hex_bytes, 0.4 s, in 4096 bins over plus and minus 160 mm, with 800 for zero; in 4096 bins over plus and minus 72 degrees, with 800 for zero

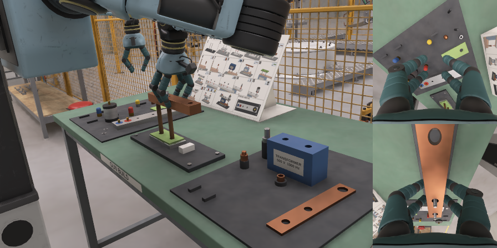R -60 236 883, -13 98 18, -81 0 -58, 29, tips 18 -22 130, 19 23 131, -19 23 131, -19 -22 131. L -212 217 1327, 0 100 0, 100 0 9, 28, tips 19 22 131, 19 -22 131, -19 -22 131, -19 22 131. Base. Camera 381, -3 33 94, 100 9 0

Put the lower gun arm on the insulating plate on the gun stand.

8758019FD8017FF80EDE8800800800800800800800800800800800800800800800800800800C09800800800800800800800800800800800800800800800
